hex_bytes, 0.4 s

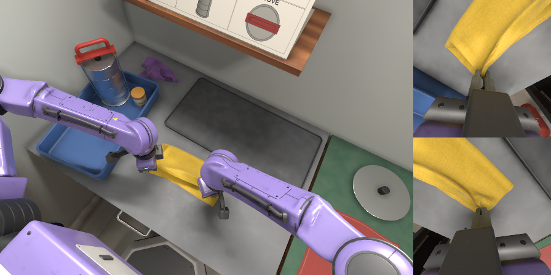R 53 746 188, 0 100 0, 94 0 33, 2. L -147 741 270, -1 100 0, 15 0 -99, 10. Base. Camera 798, 4 89 45, 100 -4 0

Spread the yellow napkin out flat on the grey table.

7F87978787F980B826FFF7978258957F581B839EE5800800800
